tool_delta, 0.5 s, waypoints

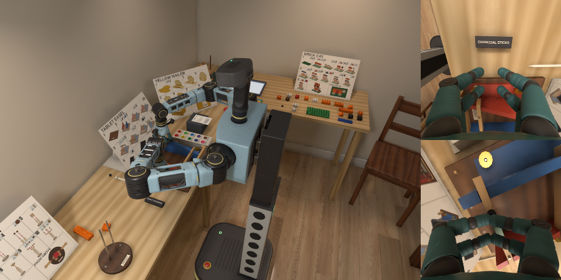R -251 1102 1307, 0 100 0, 76 0 -65, 0, tips 19 -6 108, 19 5 105, -19 6 109, -19 -6 109. L -232 1091 1022, -1 100 1, -93 -2 37, 22, tips 18 19 131, 19 -19 131, -19 -19 131, -19 19 131. Base. Camera 1212, 1 64 77, 100 -1 0

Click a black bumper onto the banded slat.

R500501506500500500500t500503499i500499502m500496497r500504497 L500500500500500500501t500500500i500500500m500500500r500500500 B500500500
